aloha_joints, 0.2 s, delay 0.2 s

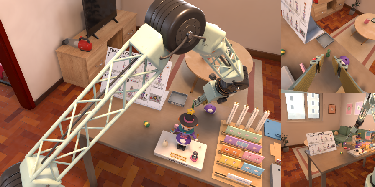R joints 38 44 91 42 47 -109, 820 -414 129, 38 33 -87, 65 -76 0, 38. Torso joints 13. Camera -125 -415 956, 70 27 -66, 38 -92 3
[0.670, 0.759, 1.594, 0.728, 0.828, -1.896, 0.22, 0.013]

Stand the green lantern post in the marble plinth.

[0.661, 0.775, 1.601, 0.751, 0.803, -1.913, 0.22, 0.013]
